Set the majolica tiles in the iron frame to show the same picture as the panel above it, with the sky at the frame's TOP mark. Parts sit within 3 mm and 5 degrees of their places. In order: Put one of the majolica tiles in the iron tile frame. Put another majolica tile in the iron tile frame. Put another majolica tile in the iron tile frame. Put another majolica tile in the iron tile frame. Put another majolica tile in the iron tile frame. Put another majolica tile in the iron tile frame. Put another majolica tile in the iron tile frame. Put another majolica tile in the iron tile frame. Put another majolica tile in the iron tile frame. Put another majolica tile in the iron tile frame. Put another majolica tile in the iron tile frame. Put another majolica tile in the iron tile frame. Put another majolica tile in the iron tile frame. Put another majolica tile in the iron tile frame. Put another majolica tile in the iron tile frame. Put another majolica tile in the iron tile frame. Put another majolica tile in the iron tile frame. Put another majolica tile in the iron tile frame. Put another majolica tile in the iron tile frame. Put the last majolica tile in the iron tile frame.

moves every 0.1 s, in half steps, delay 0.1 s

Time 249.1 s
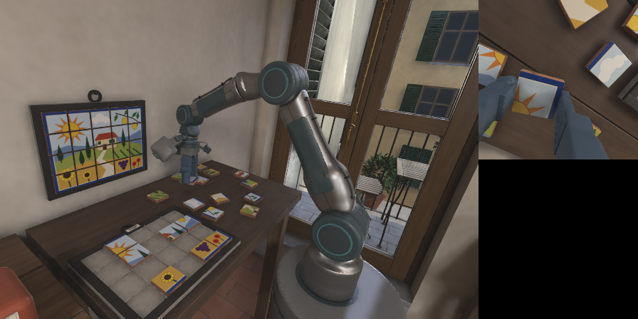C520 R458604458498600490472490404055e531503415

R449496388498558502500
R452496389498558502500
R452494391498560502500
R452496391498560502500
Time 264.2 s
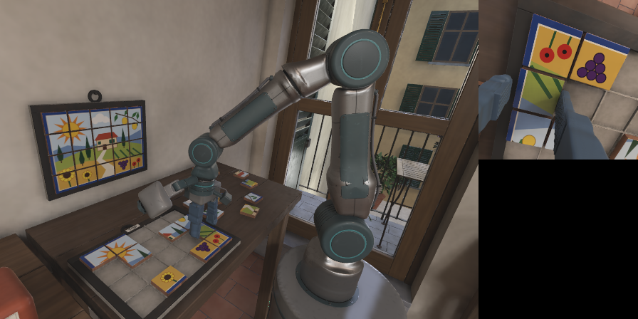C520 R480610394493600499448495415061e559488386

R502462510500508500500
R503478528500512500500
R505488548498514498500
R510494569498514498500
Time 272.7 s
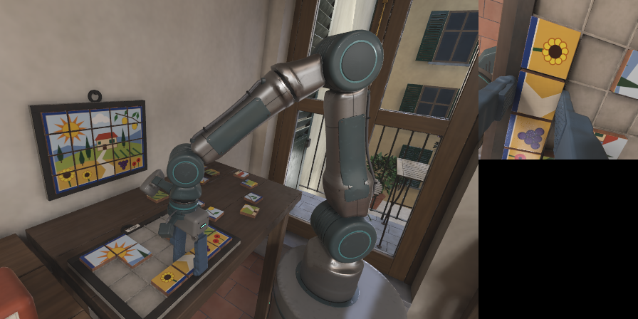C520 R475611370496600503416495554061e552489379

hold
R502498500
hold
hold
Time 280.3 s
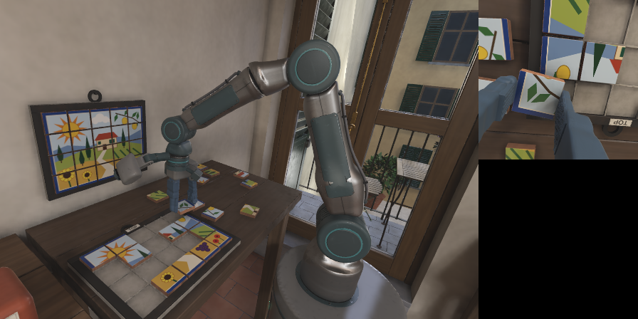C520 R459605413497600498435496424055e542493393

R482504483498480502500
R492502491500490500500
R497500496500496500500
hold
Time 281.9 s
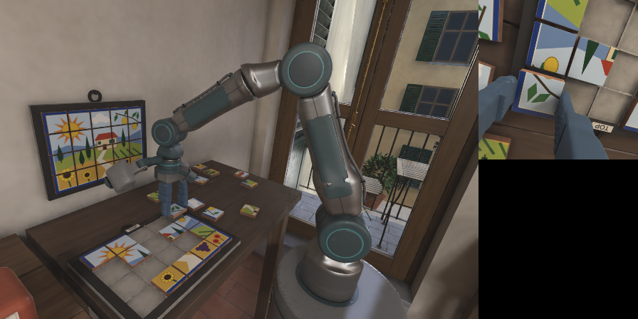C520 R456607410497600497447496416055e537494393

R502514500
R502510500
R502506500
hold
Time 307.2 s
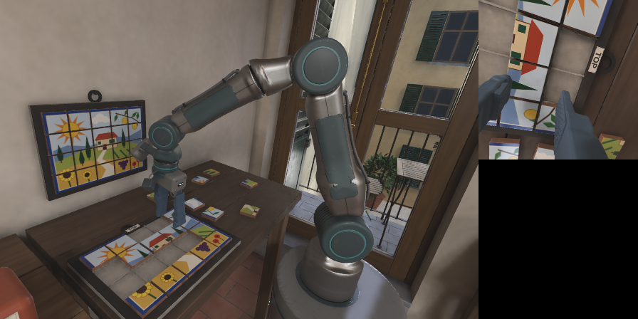C520 R455603405491599507417489555061e542492388

R531502604502504500500
R530504602502504500500
R527504599
R526506589502504502500
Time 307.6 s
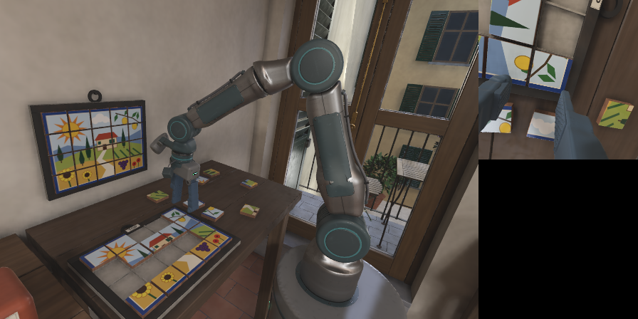C520 R460604426491599507419488557061e544492395

R521508573
R516510552502504500500
R510510531
R505508515
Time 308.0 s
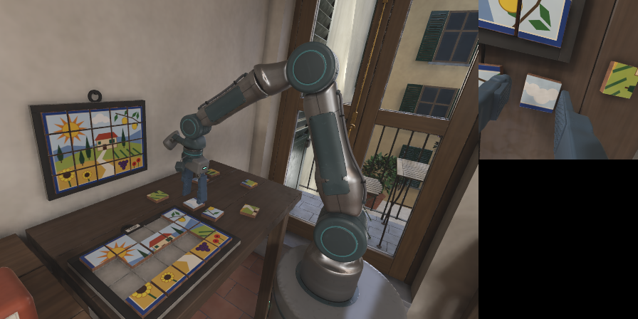C520 R465606442490599507420488559061e543493400

R504504507
hold
hold
hold
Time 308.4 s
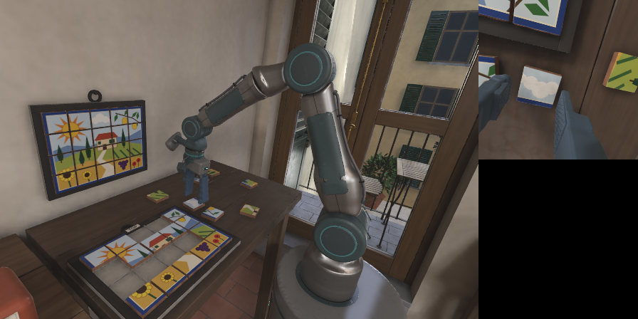C520 R465607444491599508420488559061e543494401

hold
hold
R500498498
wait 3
R502512500
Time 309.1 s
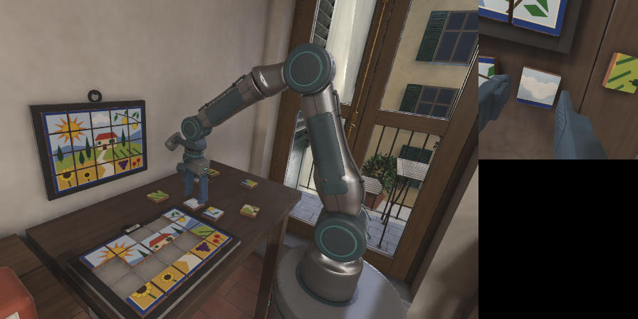C520 R465608444491599508420488559061e542494401

R502526500
R502532500
R502524500
R502512500
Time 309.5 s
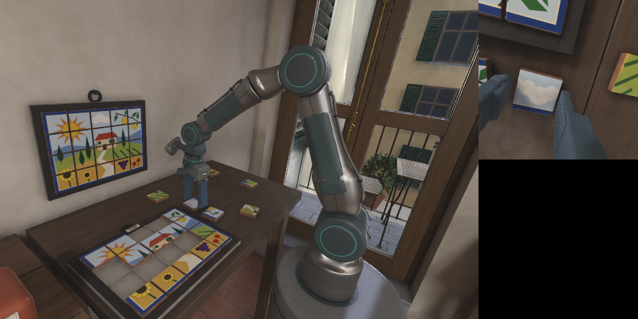C520 R465613444491599508420488559061e540495402

R502502500500500500490
hold
hold
hold
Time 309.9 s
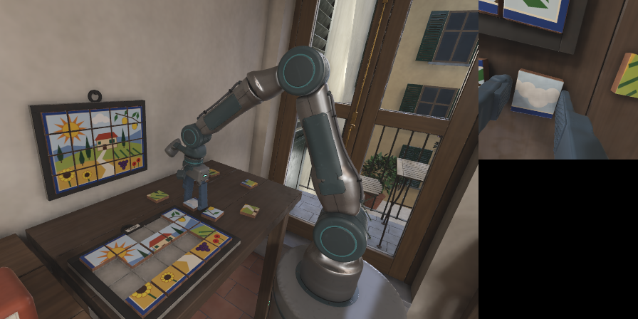C520 R465614444491599508420488559056e540495403

hold
hold
R502494498500500500494
R502470498
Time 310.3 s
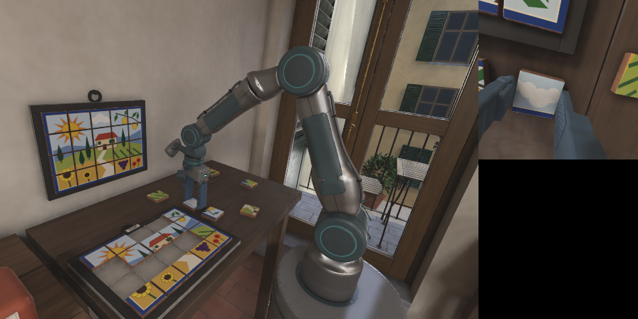C520 R465614444491599508420488559055e540495403

R500448498
R498450492500494502500
R493470483500486502500
R481486463500474502500
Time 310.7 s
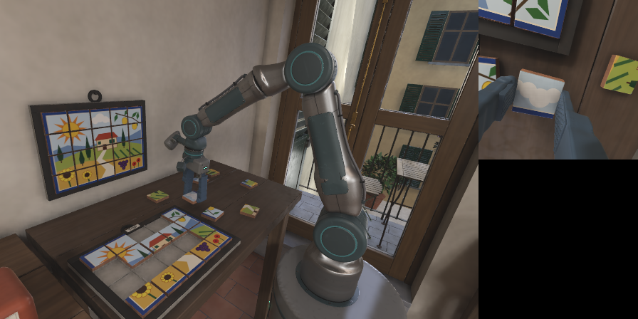C520 R464606443490599508419487557054e543493401

R468488443500462502500
R463490424501448504500
R461492416501436504500
R461494414499432504500
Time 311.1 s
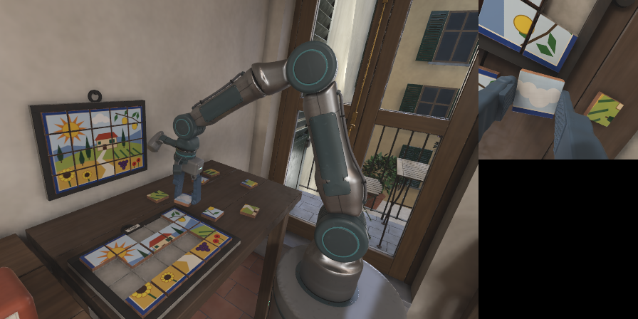C520 R458604431487599506406486530054e543493398

R461494416499432504500
R465494415497432507500
R467494415497432507500
R469494414497432505500
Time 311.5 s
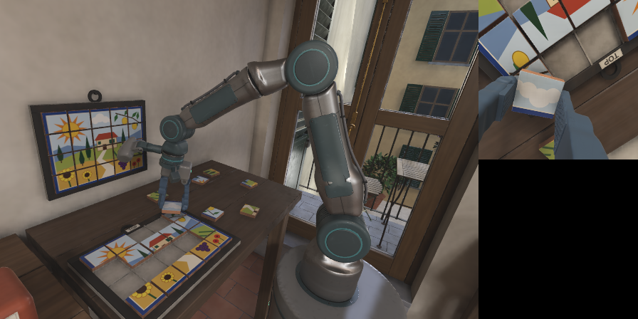C520 R450604414483598498403483482054e541493394

R469494416497432505500
R472494418495430505500
R476496419494432503500
R478498427494440503500
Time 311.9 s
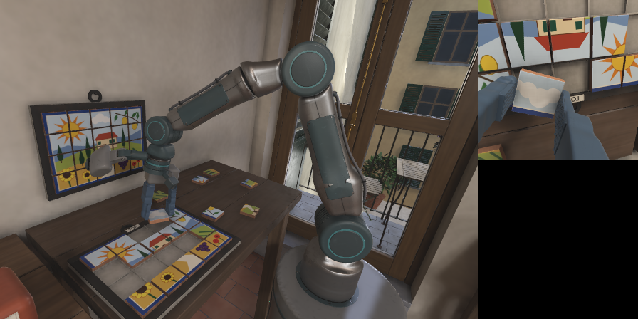C520 R444603397483598489423480439054e537494390

R482500438496452503500
R488502458496468501500
R495504476498482500500
R500502490498490500500
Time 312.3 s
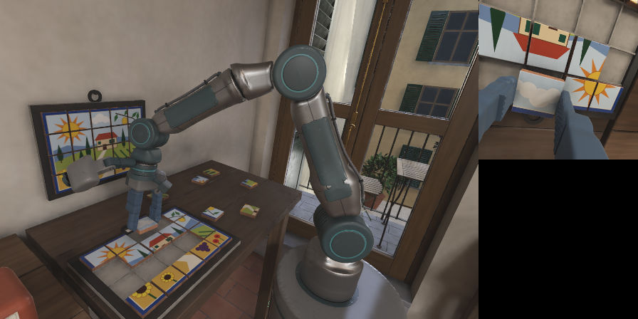C520 R440603385487598482445478419054e532496388

R501500496
hold
hold
hold
hold
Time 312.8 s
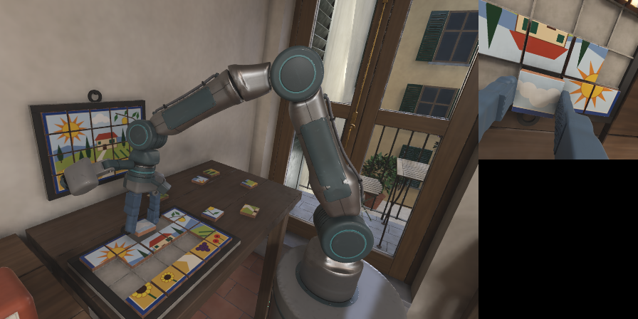C520 R439604384487597481448478418054e531497388

hold
hold
R505496503
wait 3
R500510500
R500520500
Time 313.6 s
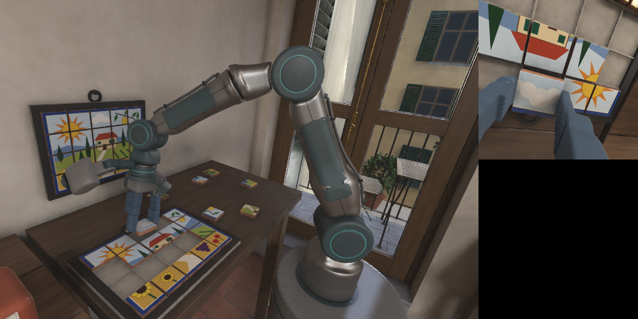C520 R440604385487597481448478418054e531497388

R502522500
R502512500
R502506502
R502504502
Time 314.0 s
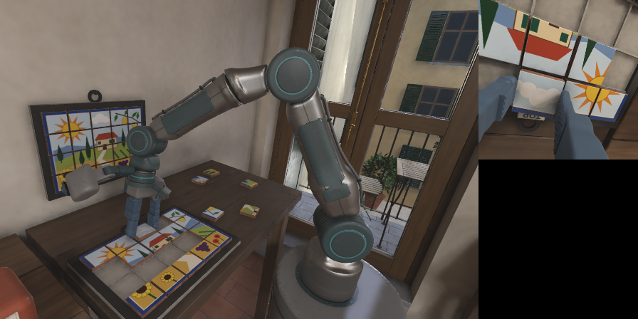C520 R439608384487597481448478418054e529498388

R504502501
hold
hold
hold
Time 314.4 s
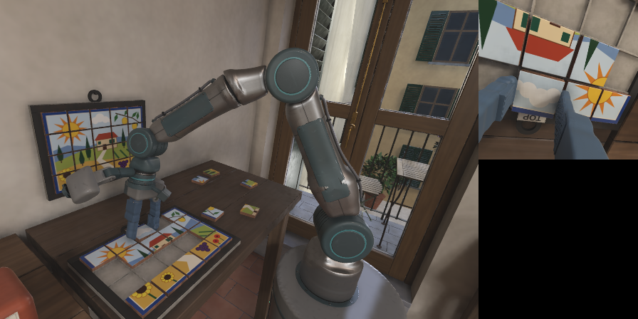C520 R439609384487597481448478418054e529498388

R502498502502500500510
R502498502502500500506
hold
hold
R502496502
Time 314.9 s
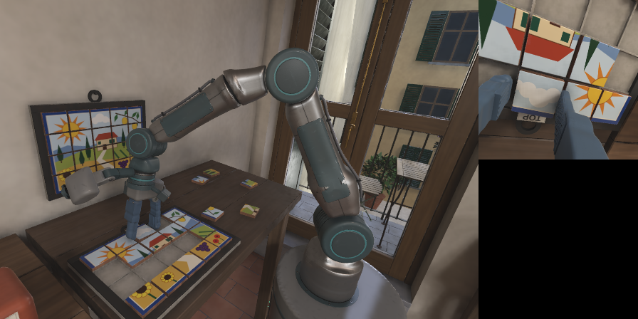C520 R439609384487598482448478417061e529498388

R502496500
R502494500
hold
R502496500
hold
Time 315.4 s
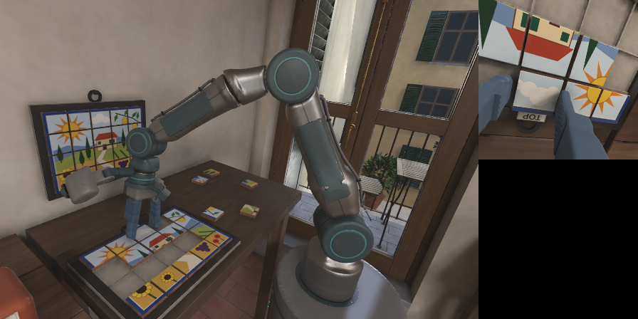C520 R439609384488598482448478417061e529498388

hold
R502474500
R502454502
R502452508502500500500
R502472518504500497500
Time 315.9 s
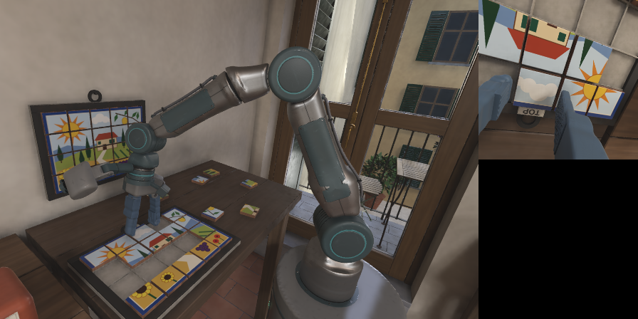C520 R439605384487598482448478417061e531497388

R497486537504500497500
R495494556504500497500
R493498577506502497500
R491502591506502497500
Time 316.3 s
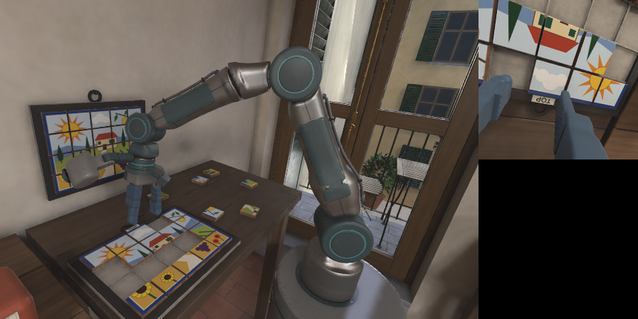C520 R438601391489598485447481417061e531497390

R491504598506500497500
R491506600506500497500
R491506600507500496500
R491506598507502496500
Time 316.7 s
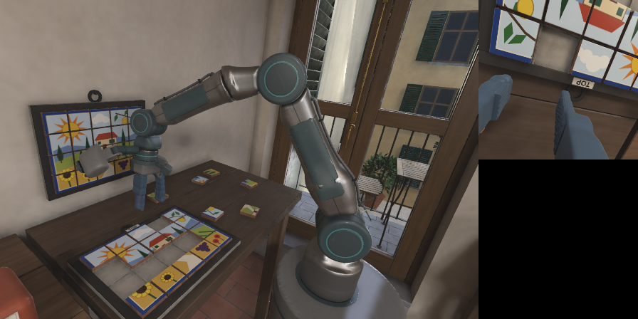C520 R436602410492599488447486417061e526501396

R491508598
R490510596506502499500
R492510583507500496500
R494512562507500496500
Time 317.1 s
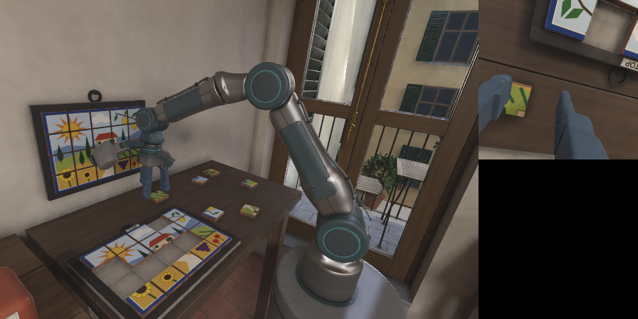C520 R434604430494599492445490417061e521506404

R496512542506500497500
R499510525506502499500
R502506510
R503502504
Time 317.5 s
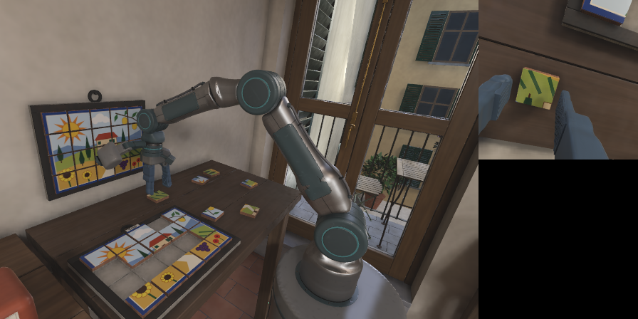C520 R432607440496600496445494417061e517509408

R502500502502500500500
hold
hold
hold
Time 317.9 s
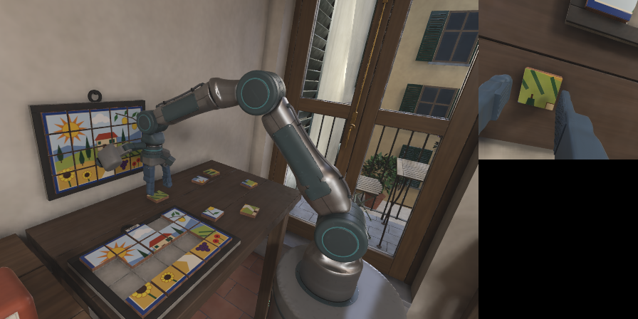C520 R432608441497600497445496417061e517510408

hold
hold
R502496498
hold
hold
R502498500
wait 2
R500512500
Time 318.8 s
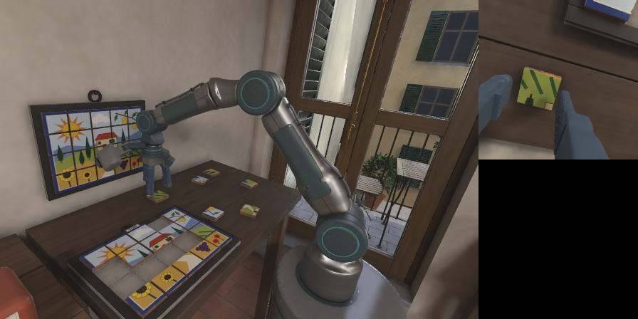C520 R432608441497600497445496417061e517510408

R500526502
R500532502
R502524500
R502512500
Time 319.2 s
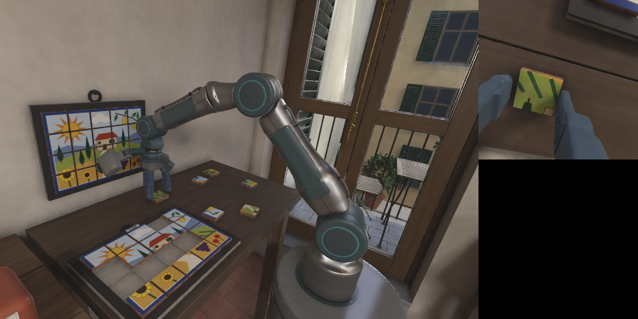C520 R432613441497600497445496417061e515511409

hold
hold
R502496500500500500490
hold
hold
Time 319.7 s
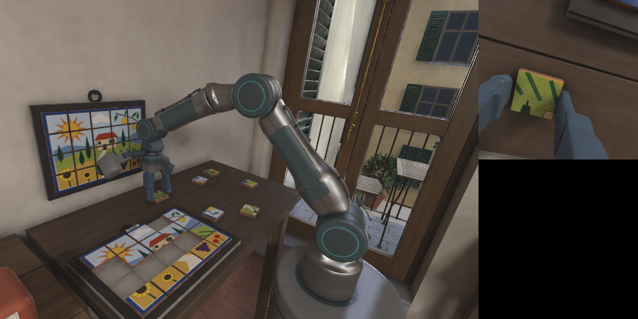C520 R432614441497600497445496417061e514512409

hold
R502494500
R502472500500500500495
R504448497
